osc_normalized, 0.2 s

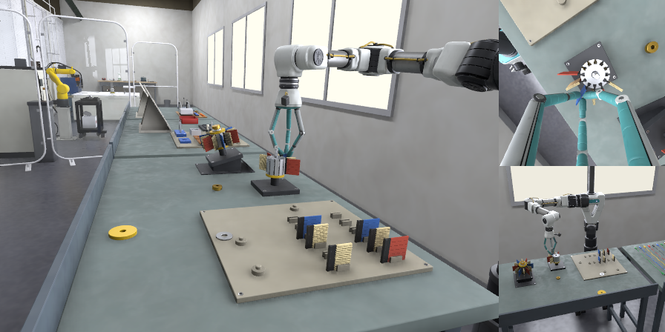R 473 -451 947, -2 3 -100, 58 -81 -3, 5, tips 0 -9 199, 7 5 199, -6 5 199. Base. Camera 809 557 1179, -20 -95 -25, -98 20 4

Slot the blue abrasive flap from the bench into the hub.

[0.005, 0.018, 0.149, 0.000, 0.000, 0.000, 0.74, 0.000, -0.052, 0.005, 0.051, 0.020, 0.002, -0.045, 0.019, 0.006, 0.000, 0.000, 0.000]
